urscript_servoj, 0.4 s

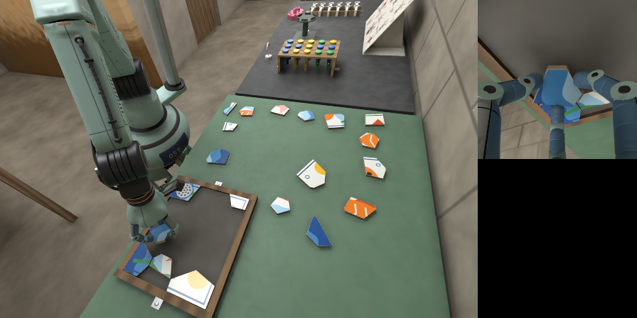R joints 35 20 118 -5 29 13, 323 -280 51, -2 -16 -99, 74 -66 9, 40, tips 0 -27 146, 25 15 146, -24 14 146. Torso joints 231. Base. Camera 696 -305 596, -46 46 -76, 80 58 -14
servoj([0.6027, 0.3547, 2.0596, -0.0903, 0.5143, 0.2192])
rq_move(184)
set_thumb([0.000, -0.027, 0.146])
set_index([0.025, 0.015, 0.146])
set_middle([-0.024, 0.014, 0.146])
set_torso([0.231])
set_base([0.000, 0.000, 0.0000])

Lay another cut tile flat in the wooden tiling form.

servoj([0.6394, 0.3954, 2.0110, -0.1151, 0.5116, 0.1116])
rq_move(211)
set_thumb([0.000, -0.019, 0.143])
set_index([0.014, 0.007, 0.142])
set_middle([-0.012, 0.009, 0.142])
set_base([0.000, 0.000, 0.0001])
